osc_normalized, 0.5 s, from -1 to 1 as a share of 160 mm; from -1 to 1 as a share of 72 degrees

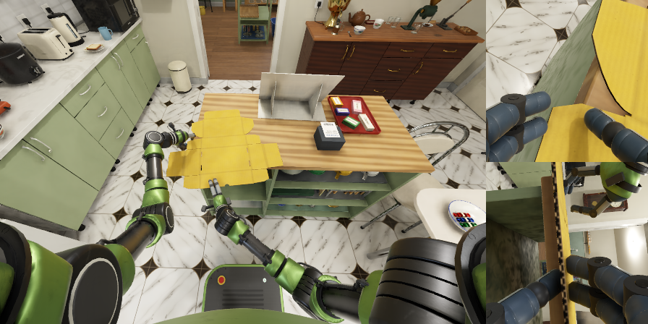R 517 143 3, 93 37 0, 0 0 100, 0, tips 0 -9 145, 12 7 146, -12 6 145. L 766 301 22, 59 -7 -80, 32 -89 31, 27, tips 0 22 146, 12 -21 147, -12 -23 147. Base. Head 0 54. Camera 106 1 745, 58 0 -81, 0 -100 0

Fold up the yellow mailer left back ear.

[0.014, -0.001, 0.001, 0.000, 0.002, 0.088, 1.00, 0.000, 0.006, -0.006, 0.000, 0.000, 0.000, 0.000, 0.008, 0.006, 0.081, -0.118, 0.023, 0.000, 0.000, 0.000, 0.59, 0.000, 0.000, 0.000, 0.000, 0.000, 0.000, 0.000, 0.006, 0.000, 0.000, 0.000, 0.000, 0.000, 0.000]
